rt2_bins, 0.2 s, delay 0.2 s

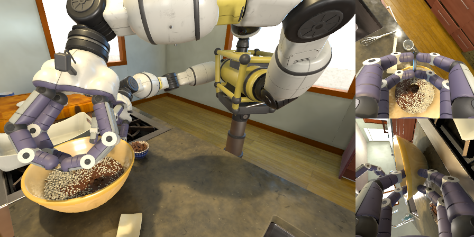R 784 525 101, 14 92 -38, -8 -37 -93, 26, tips 29 -30 234, 29 22 234, -29 20 234, -29 -25 234. L 775 802 222, 15 54 -83, 98 1 18, 5, tips 29 16 210, 29 -14 211, -29 -12 211, -29 12 210. Camera 591 1095 466, -11 -90 -43, -99 11 3

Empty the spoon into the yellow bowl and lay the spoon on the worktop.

0 128 128 128 128 128 128 241 128 128 128 128 127 128 128 128 128 128 128 128 130 121 134 151 123 117 255 128 128 128 128 128 128 128 128 128 128 128 128
